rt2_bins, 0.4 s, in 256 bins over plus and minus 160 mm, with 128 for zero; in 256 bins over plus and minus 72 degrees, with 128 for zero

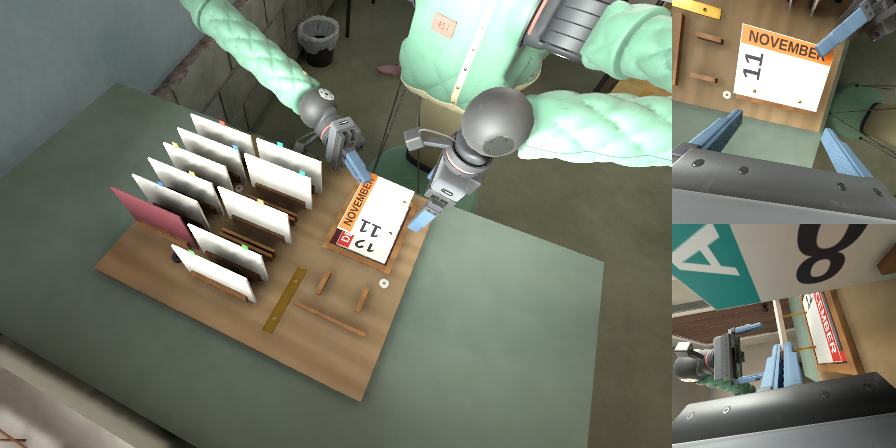R 648 41 925, 45 89 -9, 2 -11 -99, 3. L 660 174 979, 5 -23 -97, -98 -19 0, 110. Base. Camera 1087 260 1530, -45 -29 -85, -57 82 2

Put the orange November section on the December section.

0 128 128 121 127 128 128 255 128 128 128 128 128 128 0 128 128 128
